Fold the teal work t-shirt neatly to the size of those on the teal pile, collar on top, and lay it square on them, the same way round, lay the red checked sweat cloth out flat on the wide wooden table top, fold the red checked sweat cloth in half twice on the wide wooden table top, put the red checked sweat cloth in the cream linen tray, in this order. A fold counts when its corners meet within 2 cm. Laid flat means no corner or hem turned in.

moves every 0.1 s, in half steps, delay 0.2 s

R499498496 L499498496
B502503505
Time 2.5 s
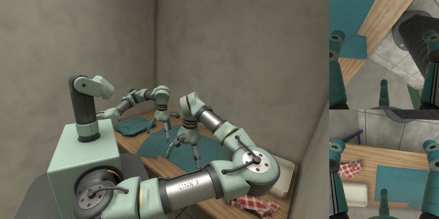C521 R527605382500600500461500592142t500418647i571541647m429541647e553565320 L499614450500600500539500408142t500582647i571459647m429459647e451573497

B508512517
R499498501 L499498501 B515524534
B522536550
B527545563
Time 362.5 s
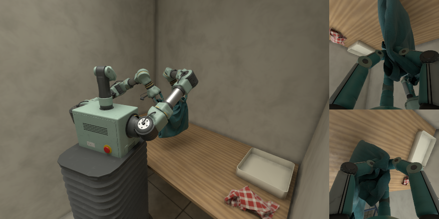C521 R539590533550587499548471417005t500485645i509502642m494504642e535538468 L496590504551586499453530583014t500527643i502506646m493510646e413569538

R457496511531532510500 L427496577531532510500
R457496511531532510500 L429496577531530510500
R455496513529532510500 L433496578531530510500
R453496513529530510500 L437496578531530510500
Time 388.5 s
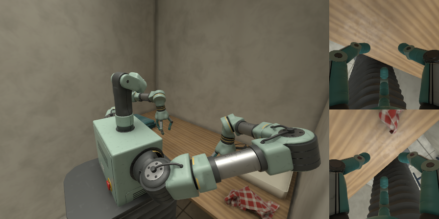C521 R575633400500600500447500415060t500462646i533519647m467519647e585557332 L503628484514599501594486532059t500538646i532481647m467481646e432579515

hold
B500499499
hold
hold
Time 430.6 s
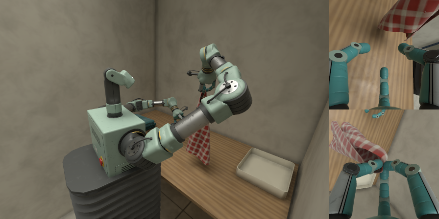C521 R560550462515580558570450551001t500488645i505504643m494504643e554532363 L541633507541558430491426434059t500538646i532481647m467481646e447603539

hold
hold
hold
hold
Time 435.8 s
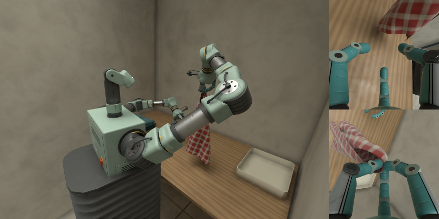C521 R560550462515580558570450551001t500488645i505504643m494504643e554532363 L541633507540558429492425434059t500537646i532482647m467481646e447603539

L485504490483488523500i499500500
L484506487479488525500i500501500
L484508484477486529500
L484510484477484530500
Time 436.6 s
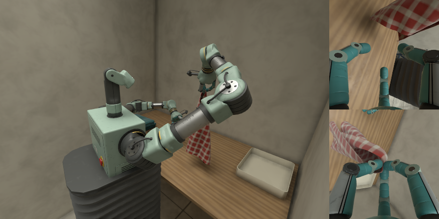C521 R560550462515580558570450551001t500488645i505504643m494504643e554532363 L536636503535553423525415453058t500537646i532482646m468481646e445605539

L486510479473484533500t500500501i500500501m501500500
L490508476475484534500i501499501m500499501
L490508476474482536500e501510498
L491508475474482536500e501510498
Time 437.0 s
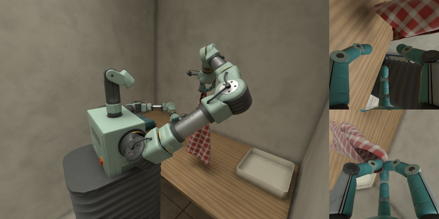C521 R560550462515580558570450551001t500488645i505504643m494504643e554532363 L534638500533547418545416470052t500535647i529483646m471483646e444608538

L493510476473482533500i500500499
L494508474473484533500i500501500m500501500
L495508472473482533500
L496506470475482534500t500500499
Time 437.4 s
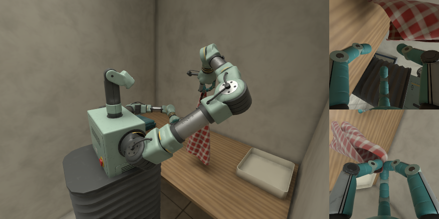C521 R560550462515580558570450551001t500488645i505504643m494504643e554532363 L533639496533541415564424488054t500535647i530482646m470482647e443610538

L496508470475482534500t500499500i499500500m501500500
L498508470475484534500t500499500
L498508470473484533500
L502508467473482533500
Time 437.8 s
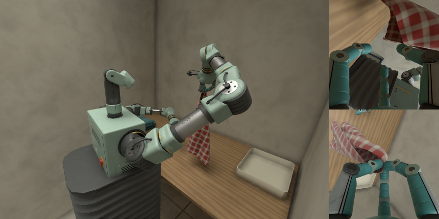C521 R560550462515580558570450551001t500488645i505504643m494504643e554532363 L532641492534535413579438505053t500534647i530483647m470483647e442613538

L502508467473482533500t500499500m501501500
L503508465475482534500
L503506465475484534500
L506506464475484534500
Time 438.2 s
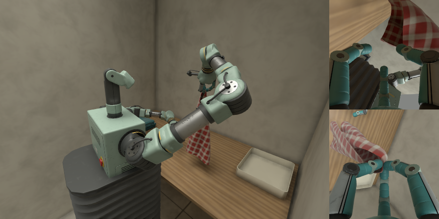C521 R560550462515580558570450551001t500488645i505504643m494504643e554532363 L533643486536528411588457522052t500533647i530483647m471483647e441617537

L505506466476484532500i499501500
L507506467477484529500
L505504471479486525500
L505504473481488522500
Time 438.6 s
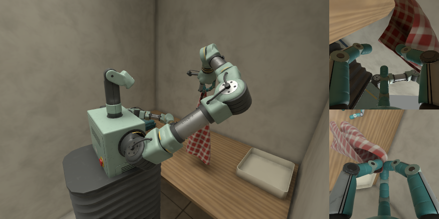C521 R560550462515580558570450551001t500488645i505504643m494504643e554532363 L534644481539523411591479535051t500533647i529483647m471483647e441620536

L505502478485490519500t500498499i498501499m502501499
L503502481490492515500t500499500i499500500m501501500
L501500485492494511500
hold
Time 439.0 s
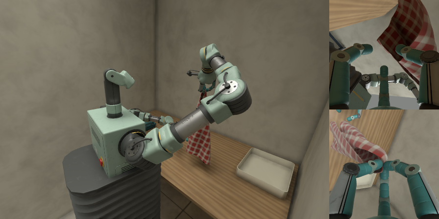C521 R560550462515580558570450551001t500488645i505504643m494504643e554532363 L535645477543520412590495543048t500532646i528484646m472484646e440622535

hold
L499498497
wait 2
L503498490
L509500480
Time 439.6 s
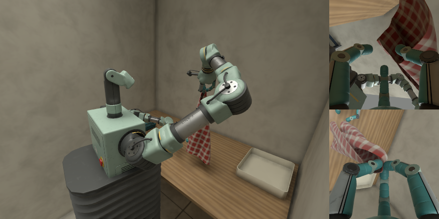C521 R560550462515580558570450551001t500488645i505504643m494504643e554532363 L535645476544519412589500545048t500532647i528484647m472484647e440623535

L514504466
L519506458
L521508452
L522506451
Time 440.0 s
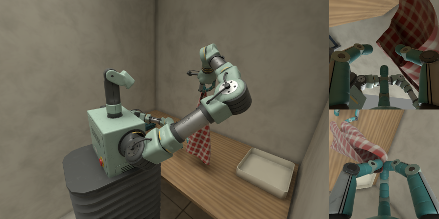C521 R560550462515580558570450551001t500488645i505504643m494504643e554532363 L537646472544519412590500545048t500532647i528484647m472484647e442623534

L522508451
L521506452
L519506458
L515504467
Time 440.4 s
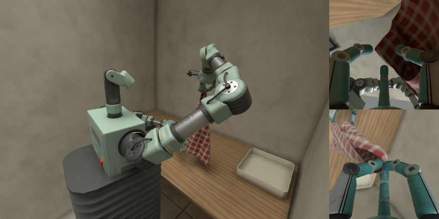C521 R560550462515580558570450551001t500488645i505504643m494504643e554532363 L541648464544519412590500544048t500532647i528484647m472484647e446626532

L509502480
L503500490
hold
hold
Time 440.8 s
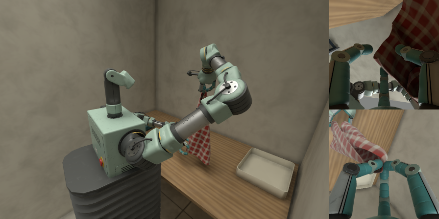C521 R560550461515580558570450551001t500488645i505504643m494504643e554532363 L544649459544519412590500545048t500532647i528484647m472484647e450627529

hold
Lt500497500i497502500m503501500
Lt500496499i495503499m505503499
Lt500498500i498501500m502501500
hold
Lt500497500i498501500m502501500
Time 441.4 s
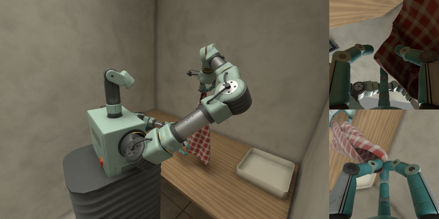C521 R560550462515580558570450551001t500488645i505504643m494504643e554532363 L544649459544519412590500545043t500530647i526485647m474485647e450627529

Lt500497499i496503499m505502499
Lt500497500i498501500m502501500
Lt500496499i495503498m505503498
Lt500498500i498501500m502501500
Li498501500m502502500
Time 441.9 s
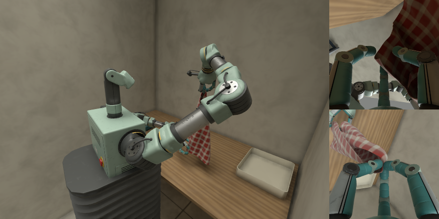C521 R560550462515580558570450551001t500488645i505504643m494504643e554532363 L544649459544519412589500545035t500526646i522487646m478487646e450627529

Lt500495499i493504498m507504498
Lt500499500i499500500m501501500
Lt500495499i495503498m506503498
Lt500502501i503499502m498499502
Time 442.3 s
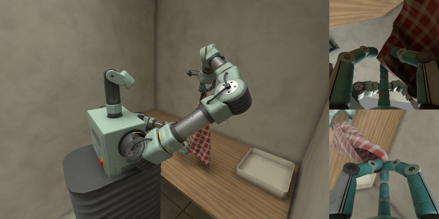C521 R560550462515580558570450551001t500488645i505504643m494504643e554532363 L544649459544519412589500545025t500522646i517490645m483490645e450627529

Lt500497499i497502499m504502499
Lt500499501i501500502m498499502
Lt500497499i497502499m503502499
Lt500500501i501499501m498499501
Lt500498500i497501499m504502499
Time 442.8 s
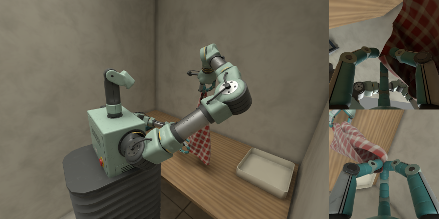C521 R560550462515580558570450551001t500488645i505504643m494504643e554532363 L544649459544519412589500545021t500520645i516491645m485491645e450627529

Lt500494498i492505496m509505496
Lt500489495i486508493m515509492
Lt500490495i487508493m513507493
Lt500493497
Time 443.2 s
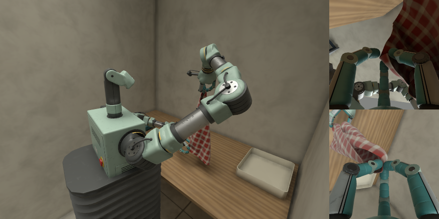C521 R560550462515580558570450551001t500488645i505504643m494504643e554532363 L544649459544519412589500545015t500517645i513492644m488493645e450627529

Li493503497
hold
Lt500495498i492503496m507504496
Lt500495498m508504496
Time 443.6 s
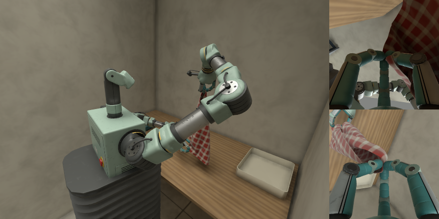C521 R560550462515580558570450551001t500488645i505504643m494504643e554532363 L544649459544519412589500545001t500511643i507497642m494497641e450627529

Lt500495498
Li493503496m508505496
Lt500494498
Li492503496
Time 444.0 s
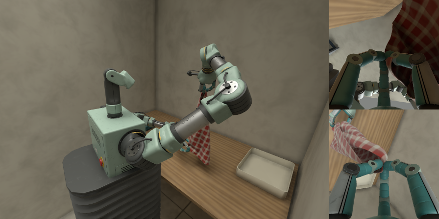C521 R560550462515580558570450551001t500488645i505504643m494504643e554532363 L544649459544519412589500545000t500510643i506498641m495497642e450627529

hold
Lt500493497i491504496m509506495
hold
Li491504495
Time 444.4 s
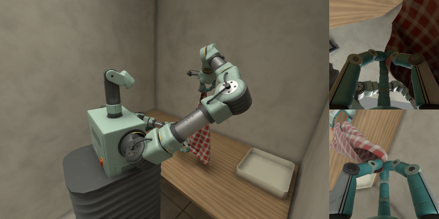C521 R560550462515580558570450551001t500488645i505504643m494504643e554532363 L544649459544519412590500545000t500509644i506498642m495497642e450627529

Lt500492496i490504495m510506494
hold
hold
Lt500491496i490504494m511507494
hold
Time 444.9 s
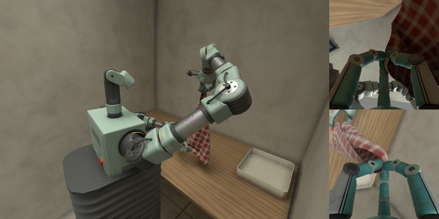C521 R560550462515580558570450551001t500488645i505504643m494504643e554532363 L544649459544519412590500545000t500510644i506498643m495496643e450627529

Lm511507493
Lt500490495i489505494
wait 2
R500498500499502502500 L495496504503500499500i489505493m512508493
R503500499500506504500 L492494510504500500500
R509500500501512507500 L490492518507500499500m512508492e496476511
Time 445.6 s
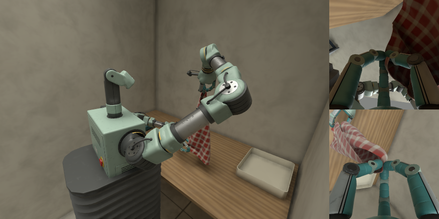C521 R560550462515580558570450551001t500488645i505504643m494504643e554532363 L544649459544519412589500545000t500510645i506498644m495496644e450627529

R512502500502516508500 L488490523509500500500t500489494
R516502500503518511500 L485488531513500500500i488505493
R518504501504522514500 L483488536515500501500
R522504501502526517500 L481484542518500501500
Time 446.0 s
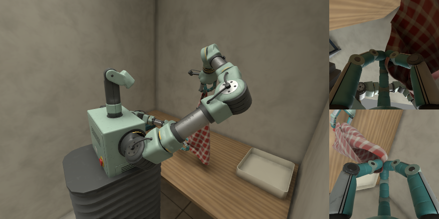C521 R562551462515580557575453546001t500488645i505504643m494504643e554532364 L542648462544522413589498545000t500510645i506499644m495497644e449624531

R526504503504530518500 L480480546519498499500
R529508502503532520500 L478478552523498499500
R531508501504536523500 L478474557525498500500
R531510501504538525500 L479472559527500501500
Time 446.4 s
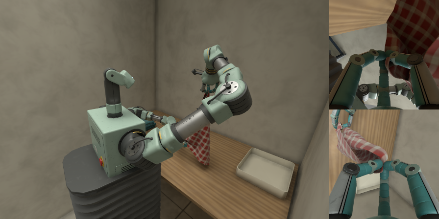C521 R566552462516581557585460533001t500488645i505504643m495504643e555533364 L540646470544531416589494545000t500510645i506499644m495497644e446617535

R533510502504540525500 L481470560527500501500
R533512502504540525500 L481468560527500501500
R533512502504540525500 L484466559527500501500
R533512502504540525500 L485464560527500501500
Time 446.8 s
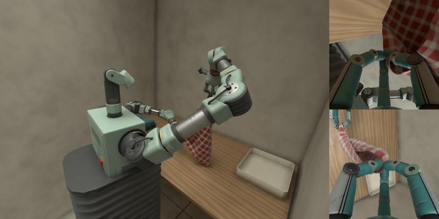C521 R572554463517582555595472513001t500488645i506504643m495504643e556534366 L537642480545543422589487544000t500510645i506499644m495497644e442608539

R533512502505540523500 L489462558525500500500
R531514501505540523500 L490460556526498498500
R531514501504540525500 L491460554528498499500
R531514501504540525500 L494458553528498499500
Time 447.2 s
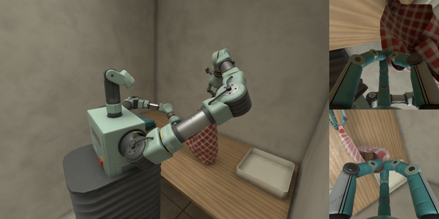C521 R578557463517583553598486489001t500488645i506504643m495504643e557535367 L535637491545554429589480542000t500510645i506499644m495497644e439598542

R531514501504540525500 L495456554527500501500
R530516500504540525500 L498456554527500501500
R530516500504540525500 L499452552527500501500
R530516500504540525500 L502450551527498501500
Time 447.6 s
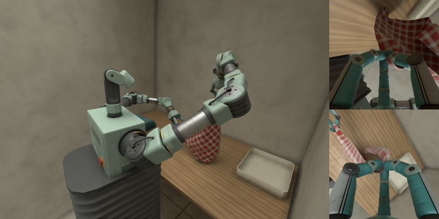C521 R583560464517584551594501466001t500488645i506504644m495504643e558537370 L534631500546564439588474539000t500510645i506499644m495497644e436589543

R529518502504540525500 L503450549527498501500
R529518502504540525500 L505448549528498499500
R529518502504540525500 L505448549528500499500
R527518501505542523500 L508446548528500499500
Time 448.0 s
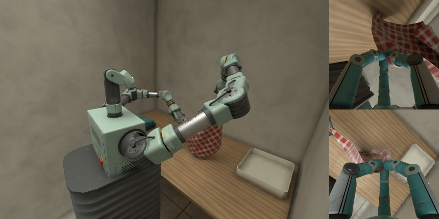C521 R588563464516585550582516446001t500488645i506504644m495504643e559539372 L535623510546573450588468535000t500510645i506499644m495497644e436581542

R527520501505540523500 L511444547527500501500
R525520500505540523500 L512440545527498501500
R528520499506540526500 L515440544527498501500
R525522500504540525500 L515438544527498501500
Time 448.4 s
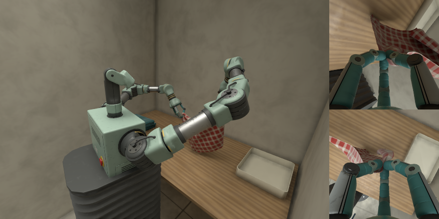C521 R593567465516586548564528429001t500488645i506504644m495504643e560541374 L537615519547580462588462529000t500510645i506499644m495497644e438573541

R525522500504540525500 L517436544528500499500
R524522502504540525500 L520436543528500499500
R525522500504540525500 L521434541528498499500
R524524502504540525500 L525432538527498501500
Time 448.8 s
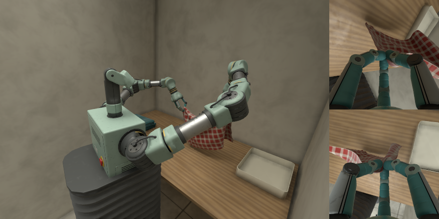C521 R598570465514587548541539417001t500488645i506504644m495504643e561544377 L540605527547585475588458524000t500510645i506499644m495497644e441564538

R522522501504540525500 L525432538527498501500
R521522500505536523500 L524434536525498500500
R519520499505534521500 L523438533523498499500
R514518499504530518500 L521444528521500500500
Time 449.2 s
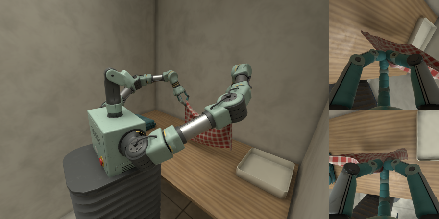C521 R602575466512588547514545412001t500488645i506504644m495504643e562546379 L544594534547587489588455518000t500510645i505499644m495497644e446556534

R512516500503528515500 L519450524518500501500
R510514499501522514500 L516456520516500500500
R509512500502518513500 L514464517514498499500
R507508499501514510500 L511470513512498500500
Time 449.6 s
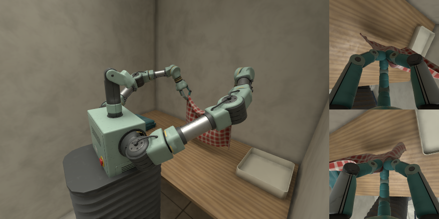C521 R605578466511588547494548412001t500488645i506504644m495504643e563549381 L548585540547588499587453513000t500510645i505499644m495497644e451550529

R503506499502512505500 L509476509
R501502498501508503500 L504484505504500500500
L500490500503500499500
hold
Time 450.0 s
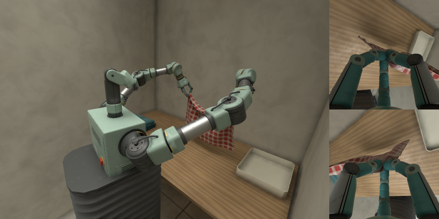C521 R607580466510588547484548414001t500488645i506504644m495504643e564550382 L550581542547588505587452511000t500510645i505499644m495497644e454547526

hold
L496498498
hold
hold
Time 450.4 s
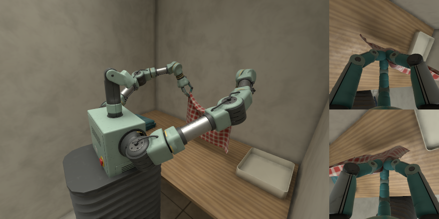C521 R607580466510588547482548414001t500488645i506504644m495504643e564550382 L551580543548588505587452510000t500510645i505499644m495497644e455546526

hold
hold
hold
hold
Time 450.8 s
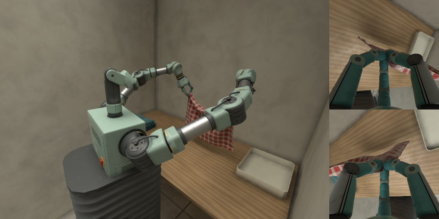C521 R607580466510588547483548414001t500488645i506504644m495504643e564550382 L551580543548588505587452510000t500510645i505499644m495497644e455546526

hold
hold
hold
hold
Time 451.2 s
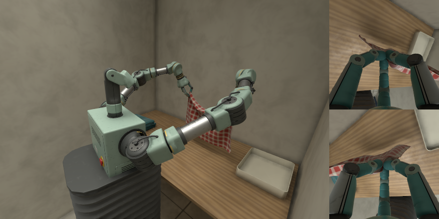C521 R607580466510588547483548414001t500488645i506504644m495504643e564550382 L551580543548588505587452510000t500510645i505499644m495497644e455546526

hold
hold
hold
hold
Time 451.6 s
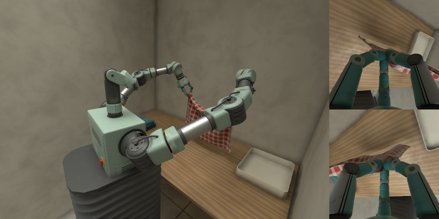C521 R607580466510588547483548414001t500488645i506504644m495504643e564550382 L551580543548588505587452510000t500510645i505499644m495497644e455546526

hold
hold
hold
hold
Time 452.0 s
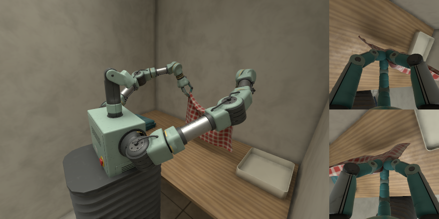C521 R607580466510588547483548414001t500488645i506504644m495504643e564550382 L551580543548588505587452510000t500510645i505499644m495497644e455546526

hold
hold
hold
B494500504
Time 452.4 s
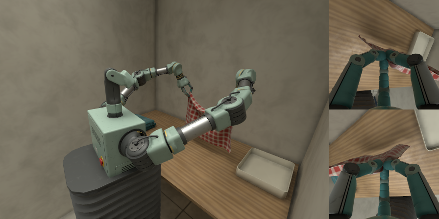C521 R607580466510588547483548414001t500488645i506504644m495504643e564550382 L551580543548588505587452510000t500510645i505499644m495497644e455546526

B481498511
B465496521
B452495529
B443494535
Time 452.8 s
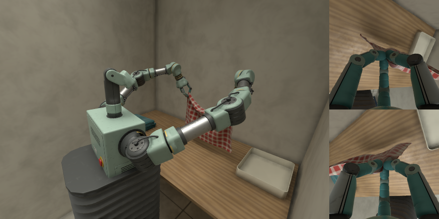C521 R604582468508588546484547413001t500488645i506504644m495504643e562550382 L546582543547588506587453512000t500510645i505499644m495497644e451546524

B439493537
B440493537
B447494533
B459495526
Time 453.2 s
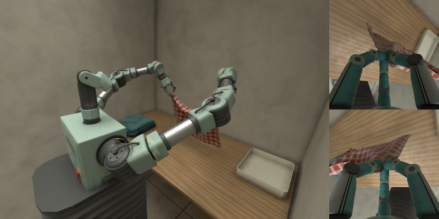C521 R578579465505588548493548413001t500488645i506504644m495504643e548550377 L512579534547587511585451520000t500510645i506499644m495497644e423546510

B473497517
hold
hold
hold
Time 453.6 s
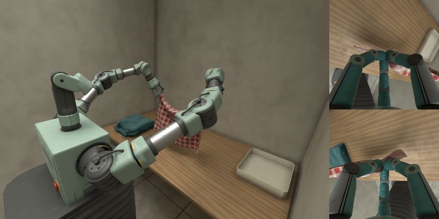C521 R563580464501588548498548412001t500488645i506504644m495504643e536551375 L493580529546588514584452526000t500510645i506499644m495497644e405547496

hold
hold
hold
hold
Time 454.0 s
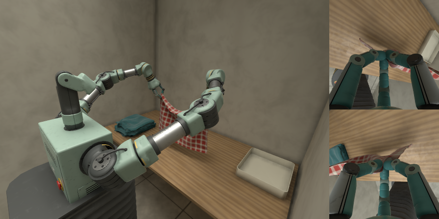C521 R565581465501588548498548412001t500488645i506504644m495504643e536551375 L495581530546588514584452526000t500510645i506499644m495497644e404547495

hold
hold
hold
hold
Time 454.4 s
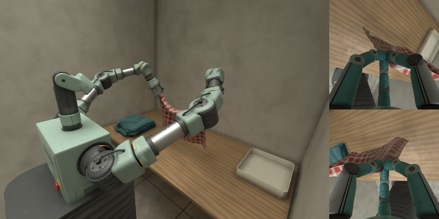C521 R563580464501588548498548412001t500488645i506504644m495504643e536550374 L494580529546588514584452526000t500510645i506499644m495497644e403546495

hold
hold
hold
hold
